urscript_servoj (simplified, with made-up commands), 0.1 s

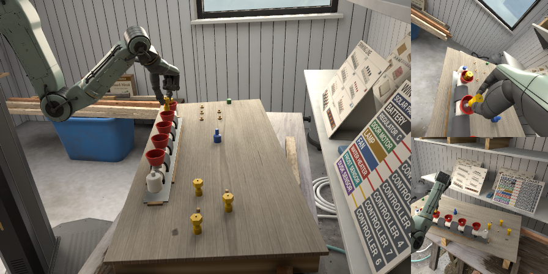R joints 13 4 126 32 -105 -43, 496 22 886, 0 0 -100, 70 71 0, 9, tips 19 36 149, 21 75 150, 8 54 76, -13 52 68. Torso joints 620. Base. Camera 396 -1098 1264, 19 88 -44, 97 -24 -7
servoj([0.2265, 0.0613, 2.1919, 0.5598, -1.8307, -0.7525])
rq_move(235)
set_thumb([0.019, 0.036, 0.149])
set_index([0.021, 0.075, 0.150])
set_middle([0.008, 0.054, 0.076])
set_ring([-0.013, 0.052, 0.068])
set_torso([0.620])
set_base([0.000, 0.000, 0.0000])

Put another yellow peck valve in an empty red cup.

servoj([0.2270, 0.0497, 2.1842, 0.5613, -1.8090, -0.7636])
rq_move(255)
set_thumb([0.020, 0.049, 0.145])
set_index([0.023, 0.062, 0.146])
set_middle([0.008, 0.053, 0.076])
set_ring([-0.013, 0.051, 0.068])
